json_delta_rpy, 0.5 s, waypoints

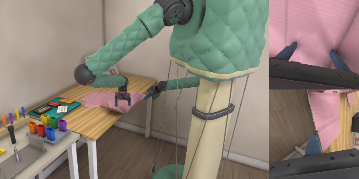R 549 -12 -3, 61 36 -71, 61 36 71, 0. L 485 261 15, 0 0 -100, -85 -53 0, 100. Base. Camera -788 1015 798, 76 -52 -39, -55 -84 3

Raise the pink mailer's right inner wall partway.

{"right": {"position": {"x": 14.9, "y": 13.8, "z": 33.4}, "rotation": {"roll": -0.8, "pitch": 1.7, "yaw": 0.0}}, "left": {"position": {"x": -0.2, "y": 0.8, "z": -5.4}, "rotation": {"roll": -0.1, "pitch": 0.1, "yaw": -0.1}}, "base": {"forward": -0.1, "left": -0.1, "turn_left": 0.0}}
